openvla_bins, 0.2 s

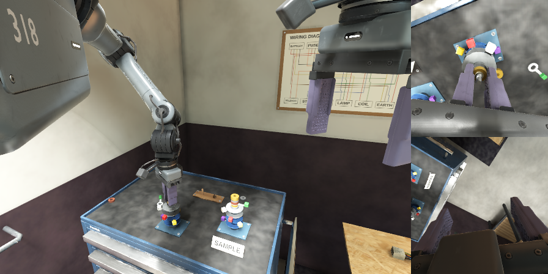R 173 -1 258, 2 94 33, 31 31 -90, 94. L -117 207 726, 3 94 33, -57 -25 78, 20. Base. Camera 542, -3 -94 -33

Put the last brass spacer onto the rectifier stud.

128 128 128 128 128 128 255 128 130 129 128 128 128 1 128 128 128
